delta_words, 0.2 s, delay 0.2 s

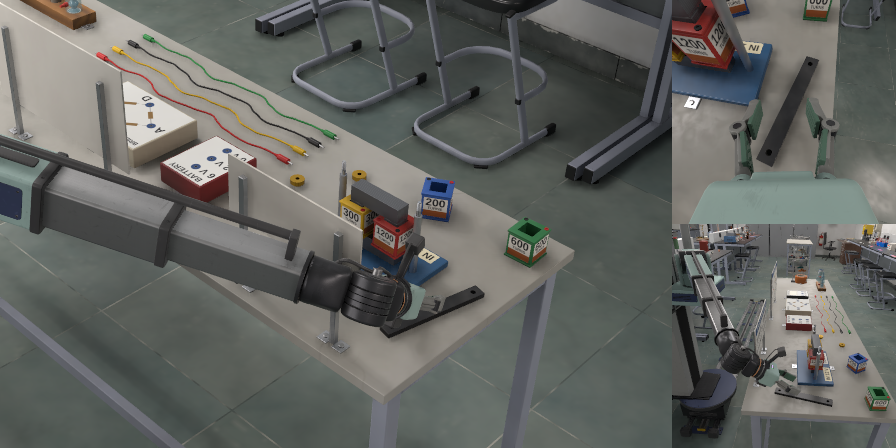R 186 1203 1440, 42 56 71, 86 0 -51, 57. Base. Camera 1260, 2 59 81, 100 -4 0

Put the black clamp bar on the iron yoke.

R down 33
